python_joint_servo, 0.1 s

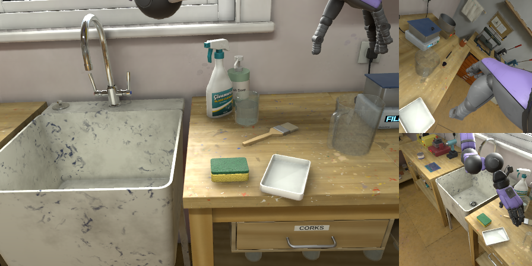R joints 32 50 69 -80 -71 53, 629 -210 334, 0 0 -100, 100 0 0, 93, tips 15 -10 122, 21 103 119, 4 105 123, -13 105 119, -28 101 98. Torso joints 470. Base. Camera 353 -836 488, -3 88 -47, 100 1 -4
arm.servo_j([0.550, 0.871, 1.211, -1.390, -1.246, 0.925])
arm.gripper.move(0.093)
arm.move_thumb(0.015, -0.010, 0.122)
arm.move_index(0.021, 0.103, 0.119)
arm.move_middle(0.004, 0.105, 0.123)
arm.move_ring(-0.013, 0.105, 0.119)
arm.move_little(-0.028, 0.101, 0.098)
torso.move(0.470)
base.move(0.000, 0.000, 0.000)

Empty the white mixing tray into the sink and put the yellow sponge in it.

arm.move_thumb(0.015, -0.009, 0.122)
arm.move_index(0.021, 0.102, 0.119)
arm.move_middle(0.004, 0.104, 0.123)
arm.move_ring(-0.013, 0.104, 0.119)
